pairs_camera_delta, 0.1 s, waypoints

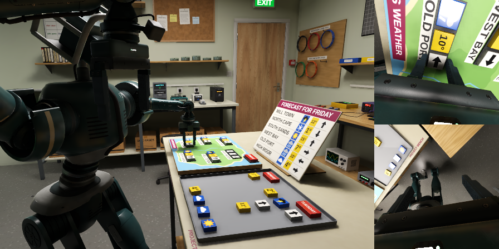R -116 -31 459, 2 98 22, -40 21 -89, 110. L 13 105 1339, 3 98 21, 99 -6 15, 43. Base. Camera 433, -2 -98 -22

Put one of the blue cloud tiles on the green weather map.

R: position x=+0 y=+1 z=+0 | L: position x=+0 y=-2 z=+0 rotation rx=+0.0 ry=+0.5 rz=+0.1 grip=+7 | base forward=+0 left=+0 turn_left=+0.0
